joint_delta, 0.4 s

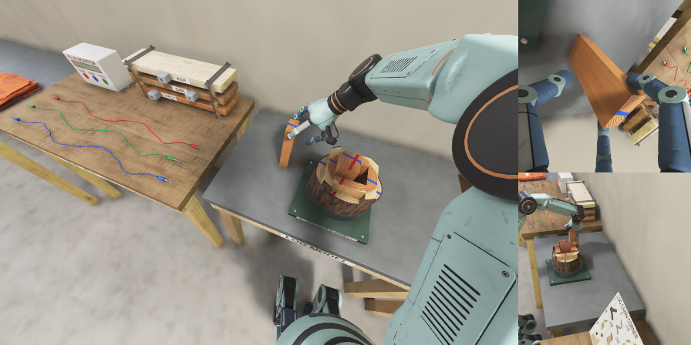R joints -8 21 88 36 57 -95, 521 200 977, 7 53 -84, 10 84 54, 76, tips 0 -54 147, 36 19 148, -39 20 148. Torso joints 180. Base. Camera 47 226 1417, 54 12 -83, 22 -97 0

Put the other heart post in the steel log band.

R498470451472564555484i490497499m511496499 B500500500
